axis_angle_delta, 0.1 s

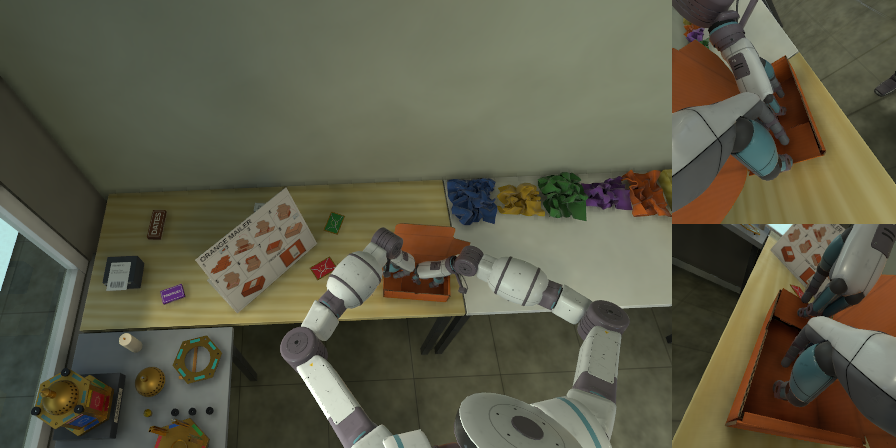R 692 -109 822, -1 1 -100, 44 90 1, 15, tips 22 33 152, 23 83 153, 9 54 93. L 728 20 892, 7 32 -94, 9 94 33, 8, tips 19 -37 152, 27 -77 154, 9 -54 90. Base. Camera 87 345 2578, 47 -8 -88, -20 -98 -1

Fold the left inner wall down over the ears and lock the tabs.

right position: -0.3 -0.5 -1.5; rotation: -0.79 0.60 0.12 0.9; gripper: 3.0; thumb: -0.1 -1.5 0.2; index: 0.0 0.1 0.0; middle: 0.0 0.0 -0.1
left position: 0.3 0.3 -0.3; rotation: 1.00 -0.03 0.00 2.2; gripper: 2.1; thumb: 0.3 0.8 0.2; index: -0.4 -0.9 0.2; middle: 0.0 0.0 0.2
